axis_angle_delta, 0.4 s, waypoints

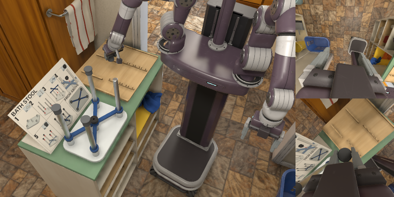R 147 -497 1083, -18 -43 -88, -90 43 -2, 40. L 342 325 1222, 4 6 -100, 1 -100 -5, 94. Base. Camera 961 235 2051, -54 -33 -78, -53 85 1

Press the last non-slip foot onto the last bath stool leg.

right position: 9.5 9.4 6.3; rotation: 0.64 -0.28 0.72 1.1; gripper: 0.1
left position: 0.0 0.0 0.0; rotation: -1.00 -0.06 -0.06 0.1
base: 0.0 0.0 0.0
